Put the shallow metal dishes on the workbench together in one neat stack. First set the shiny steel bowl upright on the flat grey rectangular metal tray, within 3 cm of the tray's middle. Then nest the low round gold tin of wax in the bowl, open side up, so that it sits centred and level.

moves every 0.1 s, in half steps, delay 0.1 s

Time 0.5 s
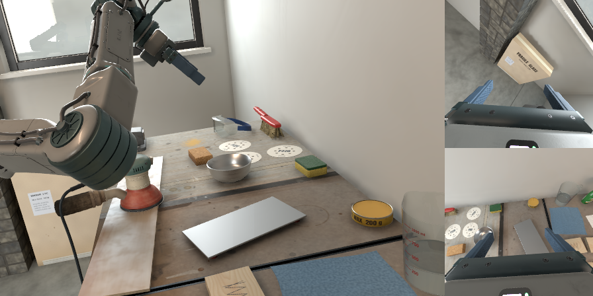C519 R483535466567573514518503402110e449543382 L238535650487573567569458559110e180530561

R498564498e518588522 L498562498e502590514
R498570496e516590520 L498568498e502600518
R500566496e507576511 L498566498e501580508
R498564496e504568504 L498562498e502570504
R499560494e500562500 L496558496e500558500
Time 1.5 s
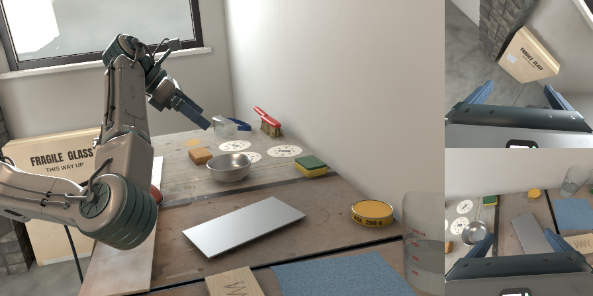C519 R483560466566573514517502402110e451571385 L238561650487573567569458559110e180559563

R498564496e502564502 L498562498e500566502
R498562496e500562500 L498560498e500556498
R500562496e500562500 L498560498e500558500
R500562496e500562500 L498560498e500560500
R500558496e498558498 L498556496e499546494
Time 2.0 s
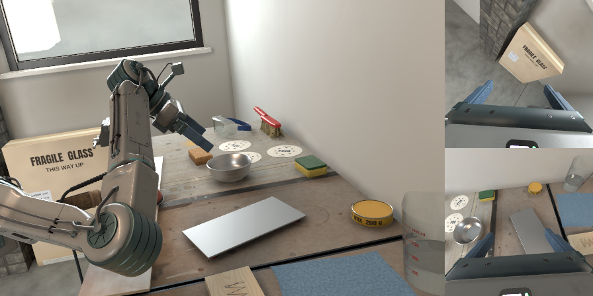C519 R483571466566573514517502402110e451581385 L238572650487573567569458559110e180569563

R498548496e480526476 L498546498e498516482
R498536496e482512478 L498534498e498504482
Re486502482 Le499500488
hold
hold
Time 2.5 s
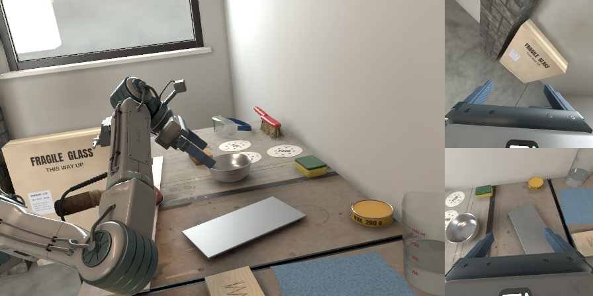C519 R483579466567573514518503402110e449587382 L238580650487573567569458560110e180574561

hold
L500500498
hold
hold
R503502508502500504491
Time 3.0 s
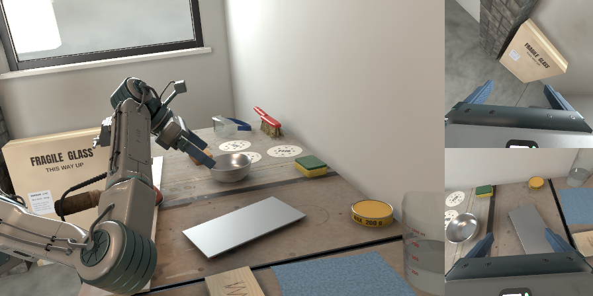C519 R483579466567573514518503402110e448587381 L238580650487573567569458559110e180574561

R506506523503500508500
R508506537505500513475
R511512564508498521500
R518522592511496529486
R524534615512496538500
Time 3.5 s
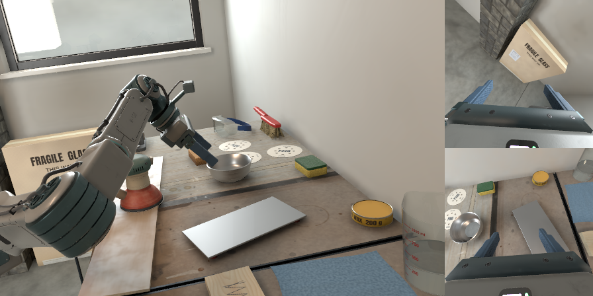C519 R485582474559579517518507402071e435554378 L238580650487573567569458559110e180574561

R527542628514496540488
R526548630516498542500
R525554627516498542486
R523560621516498542500
R522562613516496540500
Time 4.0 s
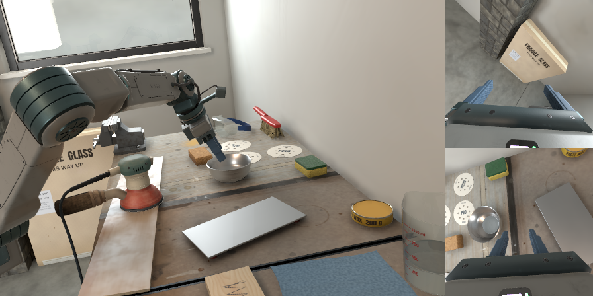C519 R490592499534591524515520403045e431525406 L238580650487573567569458559110e180574561

R520556597514498534500
R516544576511498525500
R509528547508498517500
hold
hold
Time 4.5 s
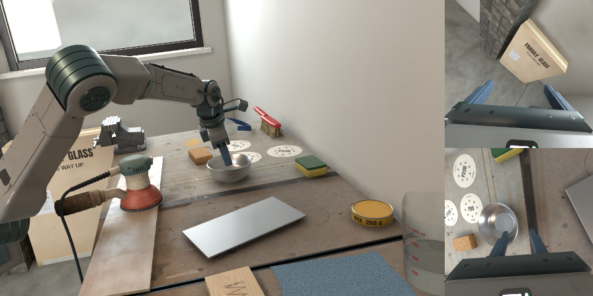C519 R493600513518594530513528405045e434522423 L238580650487573567569458559110e180575561

R500500500502500500500
hold
hold
R503518506
R507538511
R512560519
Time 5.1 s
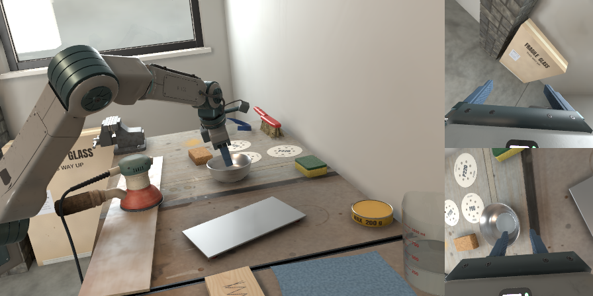C519 R493601514517593531513529405045e435523425 L238580650487573567569458559110e180575561

R514570522
R514564520
R510550515
R505530509
hold
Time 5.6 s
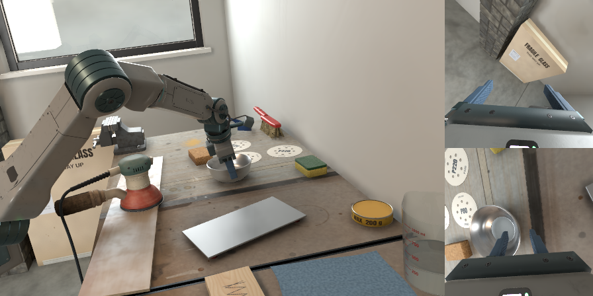C519 R495614518517594531512529405045e440526433 L238580650487573567569458559110e180575561

R500504500
R500500498500500500460
R500500498500500500460
R500498498500500500460
hold
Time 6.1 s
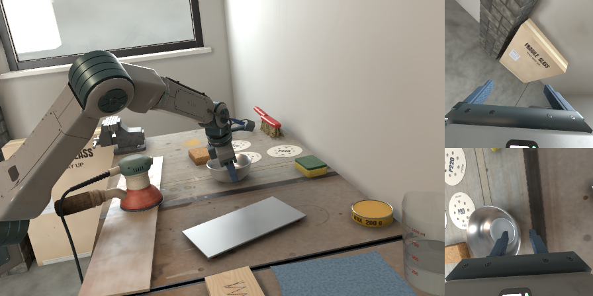C519 R496615518517594531513529405045e440526433 L238580650487573567569458559110e180575561

R498498498500500500461
hold
hold
hold
hold
hold
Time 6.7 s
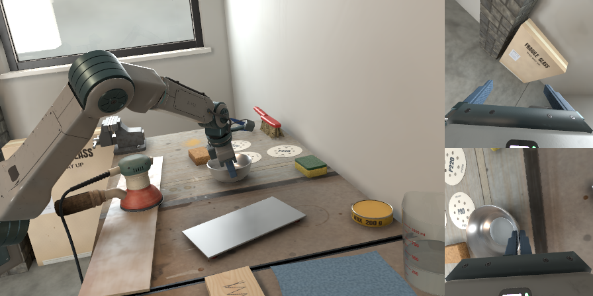C519 R496615519517594531513529405005e440526433 L238580650487573567569458559110e180575561

R500494498
R500474498502504500500
R500452498502508500500
R500436496502520500500
R501432492500534500500
R500442482500544500500
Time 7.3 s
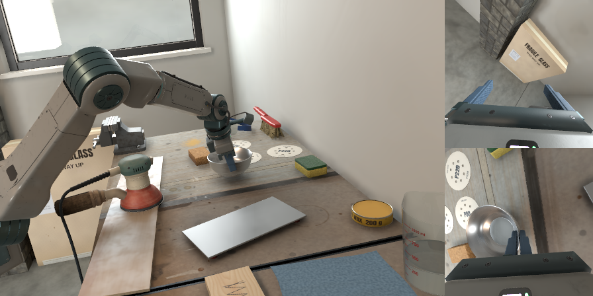C519 R496608518519594529504529404005e437523433 L238580650487573567569458559110e180575561

R497454472500548500500
R495472455500550500500
R492482445502552500500
R489490434502552500500
R489494432500552500500
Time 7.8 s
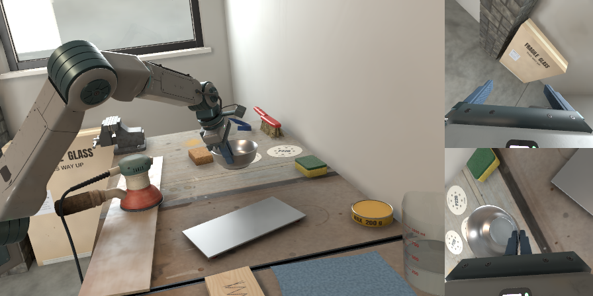C519 R495602512527594522475529408005e434521428 L238580650487573567569458559110e180575561

R487496430500552500500
R487498430500552500500
R488498428500552498500
R486500428500552498500
R486500426500550500500
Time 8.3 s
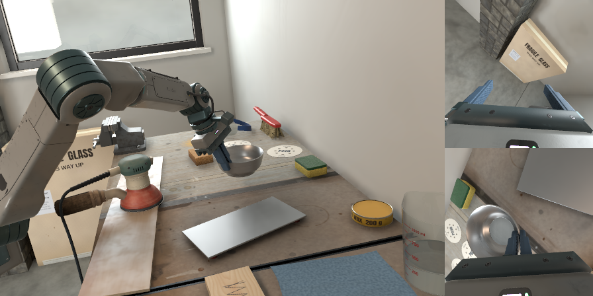C519 R493602498534594511444529422005e434524416 L238580650487573567569458559110e180575561

R486500428500550500500
R486498428500552500500
R484498428500552500500
R484498428500552500500
R484500428500552500500
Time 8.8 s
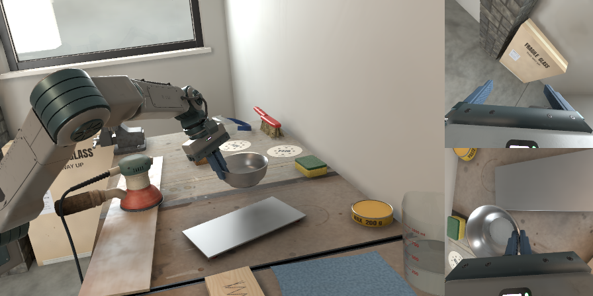C519 R490602483535594498419529449005e435532402 L238580650487573567569458559110e180575561

R484500428500552500500
R484498428500552500500
R484498428500550500500
R484498428498550500500
R483498430498550500500
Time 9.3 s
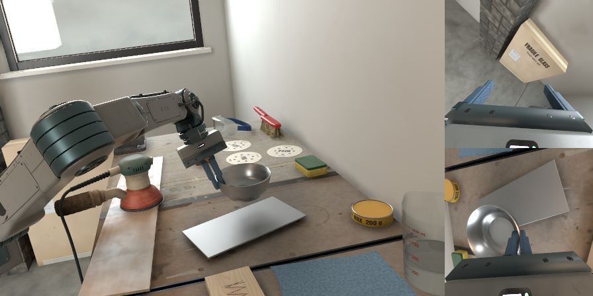C519 R487603470533594487407529477005e437540394 L238580650487573567569458559110e180575561

R483500434498548500500
R484500444500542500500
R487498454500532500500
R491498471500520500500
hold
